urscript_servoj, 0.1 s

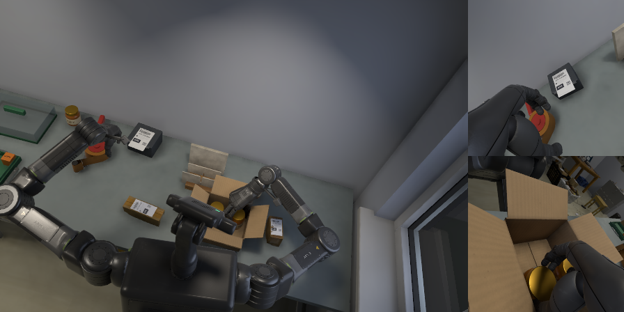R joints 67 47 -61 99 108 -90 -73, 406 -173 88, 0 0 -100, -53 85 0, 56, tips 15 11 124, 24 82 125, 6 82 125, -10 40 65, -21 39 59. L joints 92 68 -68 107 74 -78 33, 511 332 241, 0 0 -100, -100 9 0, 55, tips 15 -12 124, 24 -82 125, 6 -82 125, -10 -41 66, -21 -39 59. Torso joints 241. Base. Camera -368 -7 1387, 63 -8 -77, 8 -98 16
servoj([1.1667, 0.8233, -1.0570, 1.7227, 1.8869, -1.5783, -1.2804]) # right
rq_move(107) # right
set_thumb([0.015, 0.011, 0.124]) # right
set_index([0.024, 0.082, 0.125]) # right
set_middle([0.006, 0.082, 0.125]) # right
set_ring([-0.010, 0.040, 0.065]) # right
set_little([-0.021, 0.039, 0.059]) # right
servoj([1.6139, 1.1940, -1.1934, 1.8699, 1.2985, -1.3555, 0.5793]) # left
rq_move(109) # left
set_thumb([0.015, -0.012, 0.124]) # left
set_index([0.024, -0.082, 0.125]) # left
set_middle([0.006, -0.082, 0.125]) # left
set_ring([-0.010, -0.041, 0.066]) # left
set_little([-0.021, -0.039, 0.059]) # left
set_torso([0.241])
set_base([0.000, 0.000, 0.0000])

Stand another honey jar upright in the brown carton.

servoj([1.1871, 0.8234, -1.0454, 1.7298, 1.9037, -1.5961, -1.2595]) # right
set_thumb([0.014, 0.011, 0.124]) # right
set_ring([-0.010, 0.040, 0.066]) # right
set_little([-0.021, 0.039, 0.060]) # right
rq_move(110) # left
set_index([0.024, -0.083, 0.126]) # left
set_middle([0.006, -0.083, 0.125]) # left
